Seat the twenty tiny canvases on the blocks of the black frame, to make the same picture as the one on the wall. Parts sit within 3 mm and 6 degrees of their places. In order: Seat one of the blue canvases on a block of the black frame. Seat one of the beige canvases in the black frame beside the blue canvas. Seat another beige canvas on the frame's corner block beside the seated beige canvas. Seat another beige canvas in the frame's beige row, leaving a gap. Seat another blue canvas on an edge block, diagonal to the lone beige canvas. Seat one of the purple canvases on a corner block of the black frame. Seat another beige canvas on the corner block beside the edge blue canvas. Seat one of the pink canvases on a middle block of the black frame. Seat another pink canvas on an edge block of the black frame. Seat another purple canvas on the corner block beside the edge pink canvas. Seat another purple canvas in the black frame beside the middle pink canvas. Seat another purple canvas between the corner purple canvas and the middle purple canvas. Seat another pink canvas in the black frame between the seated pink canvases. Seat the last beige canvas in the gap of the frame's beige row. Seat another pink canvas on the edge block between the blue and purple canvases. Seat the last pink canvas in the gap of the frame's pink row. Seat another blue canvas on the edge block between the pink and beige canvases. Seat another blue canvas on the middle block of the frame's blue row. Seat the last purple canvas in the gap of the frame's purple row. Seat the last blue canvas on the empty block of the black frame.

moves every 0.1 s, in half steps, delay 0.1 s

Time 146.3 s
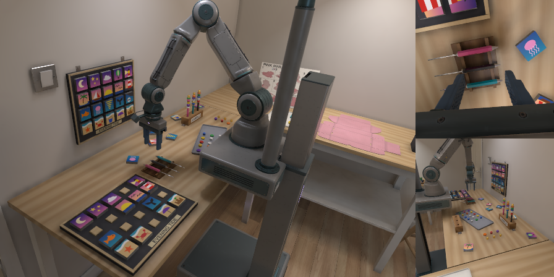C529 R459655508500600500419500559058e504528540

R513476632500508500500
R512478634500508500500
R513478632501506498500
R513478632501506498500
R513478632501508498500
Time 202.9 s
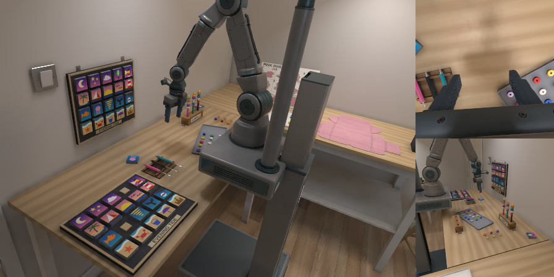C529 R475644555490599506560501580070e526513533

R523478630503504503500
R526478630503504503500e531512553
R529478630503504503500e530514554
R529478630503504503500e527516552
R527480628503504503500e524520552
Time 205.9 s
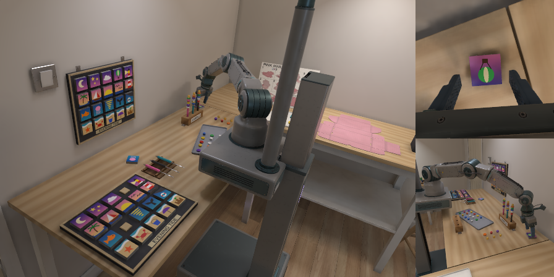C529 R508678687483597517570500571070e543586601

R492534509
R495520506
R497508503
R499502502
hold
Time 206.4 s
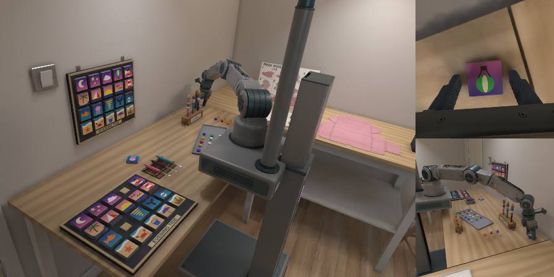C529 R507684689483597517570500571070e541595601

hold
R500500500500500500473
R500500500
hold
hold
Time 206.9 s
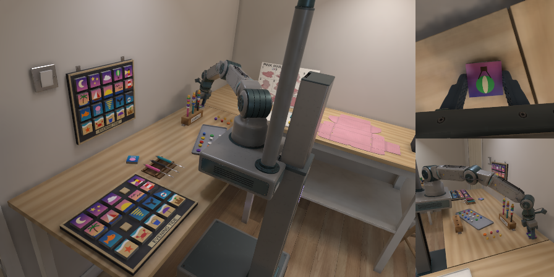C529 R507684689483597517570500571049e541595601

R500496500
R500478500
R500454500
R498422496500498500500
R498402487500494500500
R491388474500488500500e520396480
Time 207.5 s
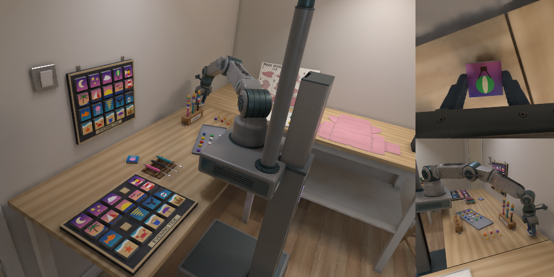C529 R507676689483597517570500571049e542588601

R487384457500482500500e524390475
R483384446500478500500
R481390436498474499500
R477396428498470499500
R472404421497466500500
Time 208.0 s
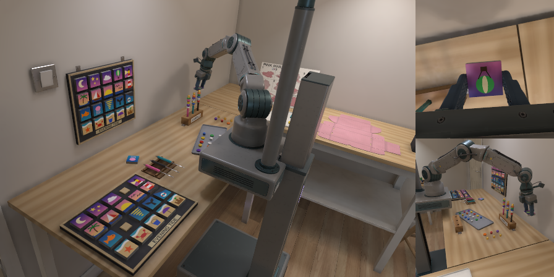C529 R503646678480597515557499582049e546559593

R467426406499460502500
R464454391500452500500
R461482380498448499500
R459498376498448499500
R459506376497448500500
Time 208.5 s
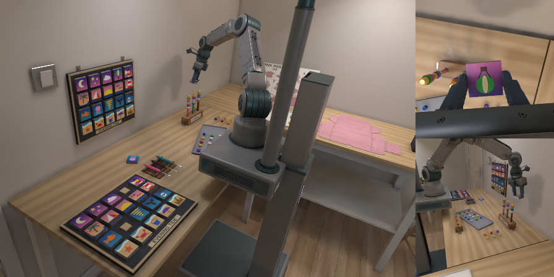C529 R494630652477597506523499597049e551538580

R460506374497446500500
R462506375499446502500e511470472
R462508375500448500500e508474475
R463510377500448500500
R462514375498448499500
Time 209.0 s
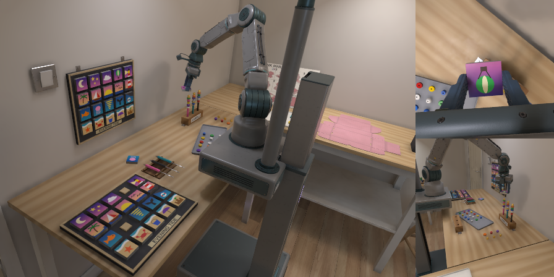C529 R484632620477597495476500597049e553529571

R460520377498448499500
R462524378500448500500
R463526380499448502500
R465526378497448500500
R463526380498448499500
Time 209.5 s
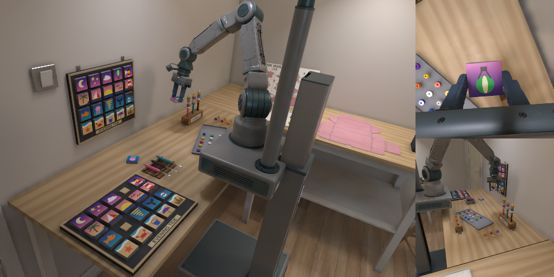C529 R474637588482597485434500575049e548526568

R462526378500448500500
R463526380500450500500
R465526381500450500500
R465526381500448500500
R465526378500448500500
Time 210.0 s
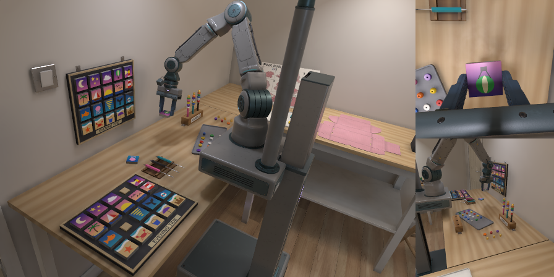C529 R465644557491597478407500538049e535528566

R463526380499450502500
R465526381499450502500
R465526381500448500500
R465526381500448500500
R464526382500450500500
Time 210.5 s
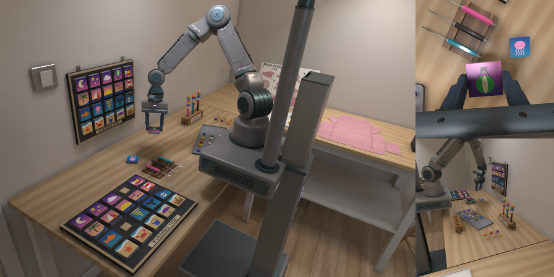C529 R456651525502597476400500491049e515534562

R465526384500450500500e412548465
R466526382500448500500
R465528381500448500500
R464526382499450502500
R465526384499450502500
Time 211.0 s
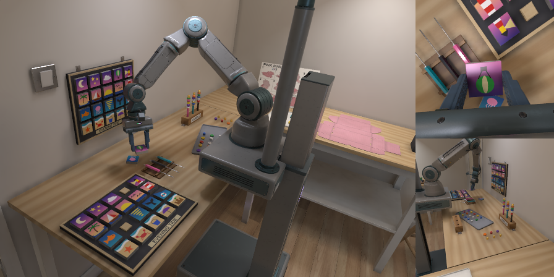C529 R446658495513597480415501447049e491547551

R467526391500452500500
R469528400500456500500
R475528421500466500500
R483526443499474502500
R489518464499484502500
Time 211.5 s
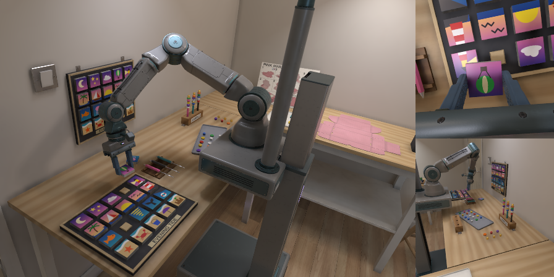C529 R438665468521597486443501418049e474561533

R493510481499492502500
R497504492
hold
hold
hold
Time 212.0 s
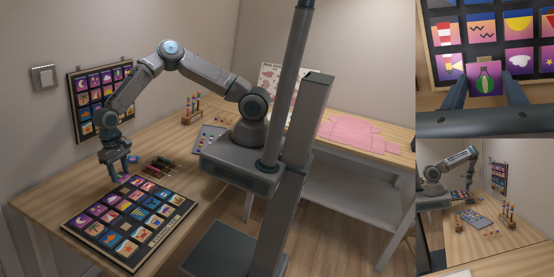C529 R436668462521597487450500414049e471565528

R508518497
R514538493
R516548490
R515542489
R511534493
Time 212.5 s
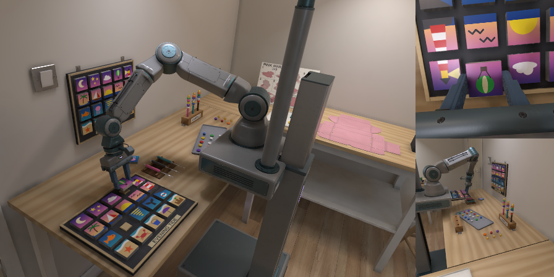C529 R439675461521597487450500414049e470568527

R504524498
R500518500
R500514500
hold
R500502500
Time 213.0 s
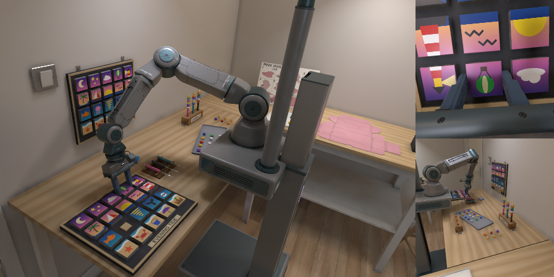C529 R439681460521597487450500414049e468572526

hold
hold
R502502501500500500510
R502502501500500500506
hold
hold
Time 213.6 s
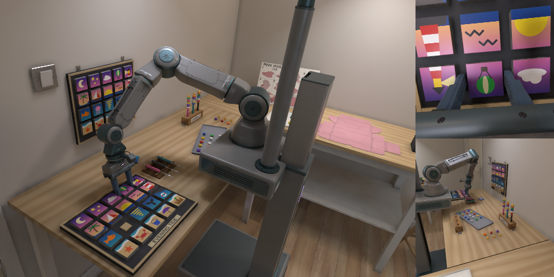C529 R440681460521597488450500414055e468572526

R500498500
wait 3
R500478500
R500452503
R499428520503510503500e523450525
R495422543503522505515e536436538
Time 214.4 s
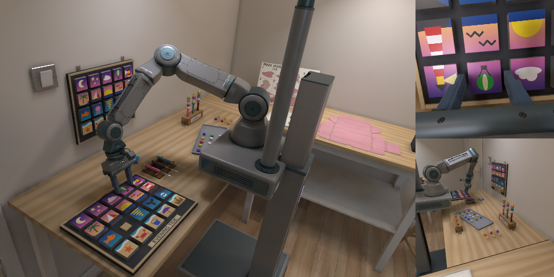C529 R440677460521597488450500414055e469569526

R489444580506540508500
R489476609508556509500
R487494623511564509500
R487498626512564508500
R487500626513564506500
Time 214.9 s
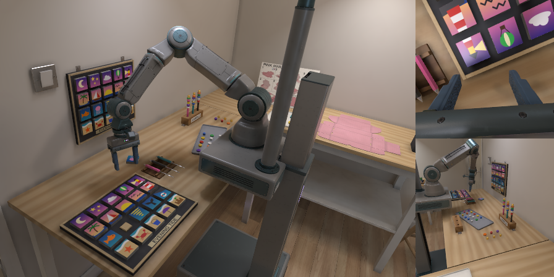C529 R437665482509599488421500439070e481552538

R490504626513564506500
R491514618515560505500
R493528604513552503500
R494548569510534501500
R497558534506516500500
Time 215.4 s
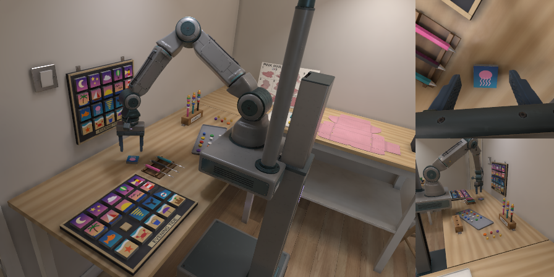C529 R435668513500600498401500490070e488545542

R499548510503506500500
R499530502
hold
R500504500
hold
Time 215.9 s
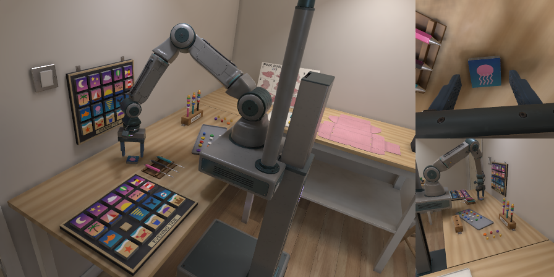C529 R434678517500600500400500498070e483551541

hold
R500516500
R498532499
R498534499
R500522497
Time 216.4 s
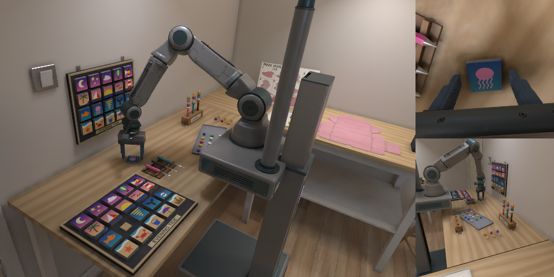C529 R434683517500600500400500498070e482553541

hold
R502502501
hold
hold
R500500500500500500473
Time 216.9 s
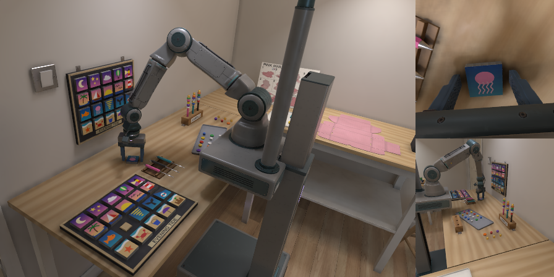C529 R434684517500600500400500498070e481555541

hold
hold
hold
R500496500
R500478500
R501452498
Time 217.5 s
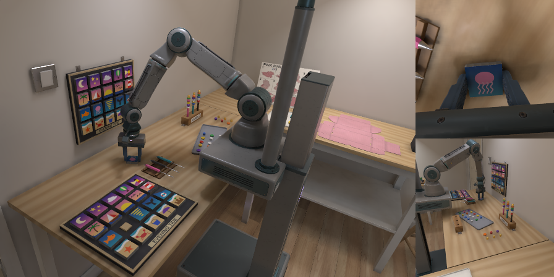C529 R434684517500600500400500498049e481555541

R502424488500506500500
R506412471500518500500
R511430438500538500500
R517460406498554499500e505462436
R518484389498564499500e492476420
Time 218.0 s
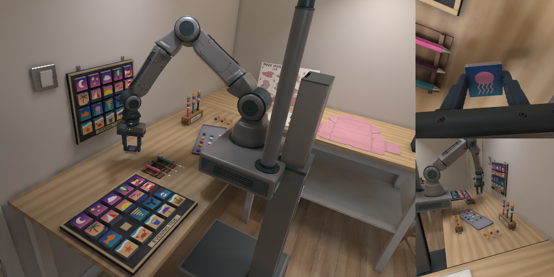C529 R436667511500600500401500511049e487542536

R519496388500566500500e490484410
R519500388500566500500e491488406
R519500388500568500500
R519500388500568500500
R519500388499568502500
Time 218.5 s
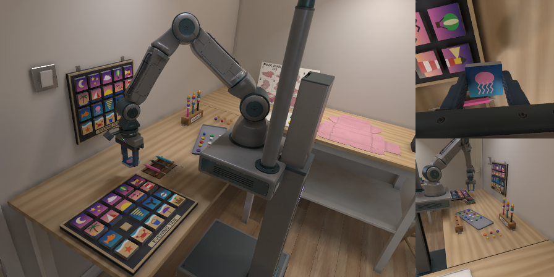C529 R440665482500600500424500565049e485538513

R519500388499566502500
R521500389497566500500
R521500389498568499500
R519498388500568500500
R519498388500568500500
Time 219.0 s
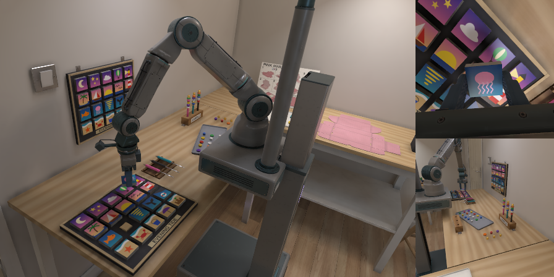C529 R445666453500600500474500597049e487538489

R520500391499566502500
R519502398499564502500
R516504404500558500500
R515508421498548499500
R511512441497536500500
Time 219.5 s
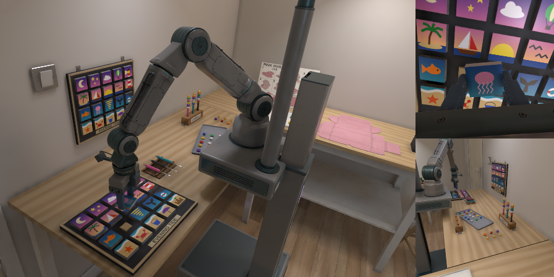C529 R450666425500600500532500595049e493543466

R506510465499522502500
R504506480500512500500
R502502491500506500500
hold
hold
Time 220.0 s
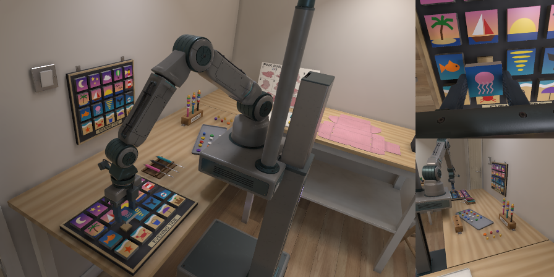C529 R451668416500600500550500587049e495546459

hold
R500500500
hold
R500502500
R497520503500502500500
R498540506
R498550506
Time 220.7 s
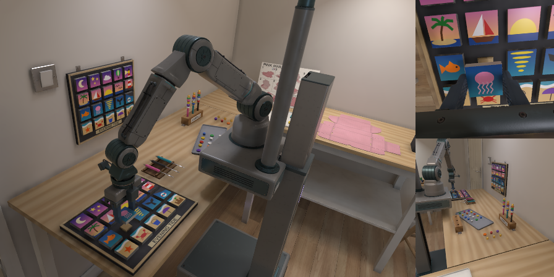C529 R451669416500600500550501587049e495547459

R499546502
R500534500
R500524500
R502518501
R502514501
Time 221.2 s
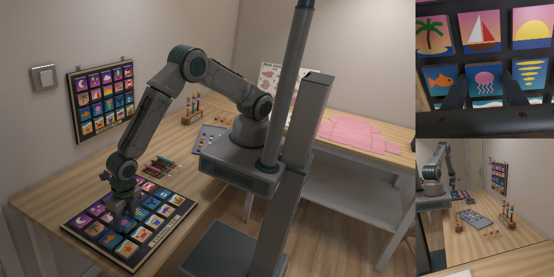C529 R451680417500600500550500586049e492554456

R500508500
hold
hold
R500502500500500500510
R500502500500500500506
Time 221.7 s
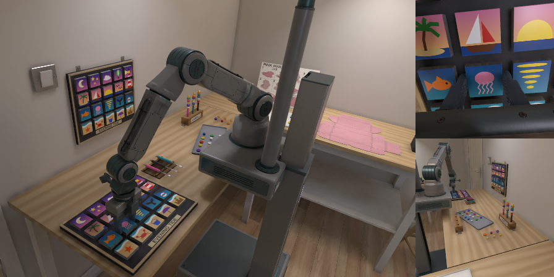C529 R451681417500600500550500586049e491555456

hold
hold
hold
hold
R500478500
R502452501
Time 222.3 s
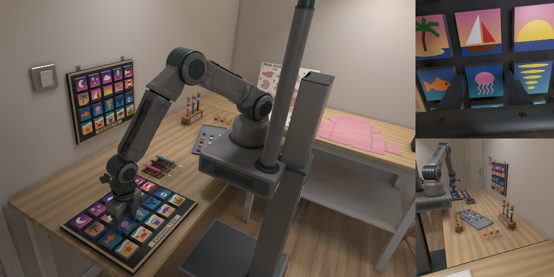C529 R451682417500600500550500586055e491555456

R500422506
R498404514500500500540
R493400542500500500540
R492408574500500500540
R488426600501500498525
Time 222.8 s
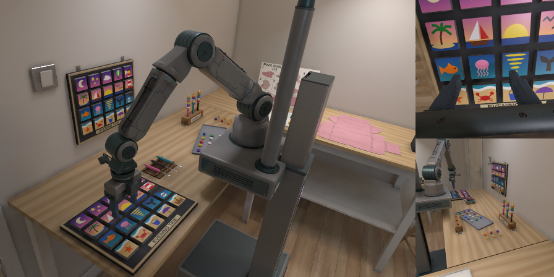C529 R450662420500600500550501586084e497542463

R486442612501500498500
R486454612
R487458607
R490464592
R492470572
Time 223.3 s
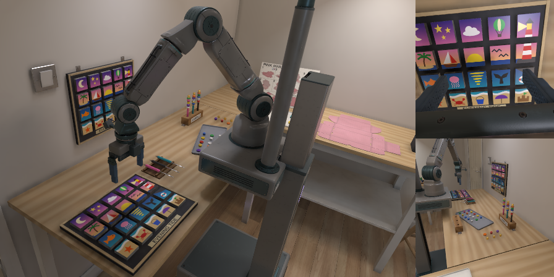C529 R447647448500600500550500586109e501527481

R494480544
R496490526
R499496510
hold
hold
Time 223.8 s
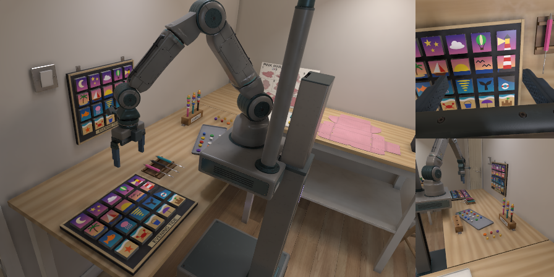C529 R446642459500600500550500586109e503524488

hold
hold
hold
hold
hold
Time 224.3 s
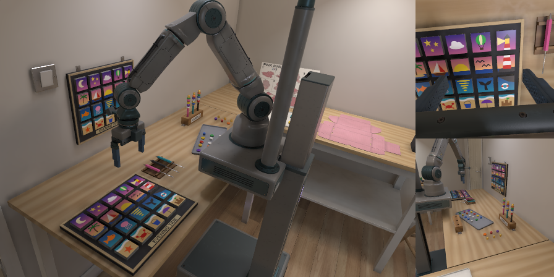C529 R446642459500600500550500586109e503524488

hold
hold
hold
hold
hold
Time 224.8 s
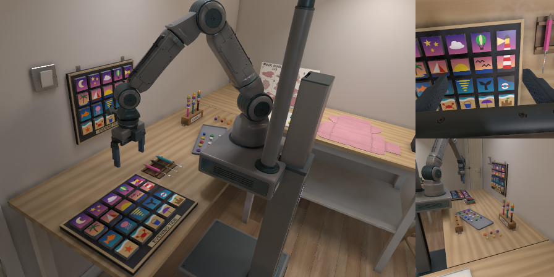C529 R446642459500600500550500586109e503524488

done
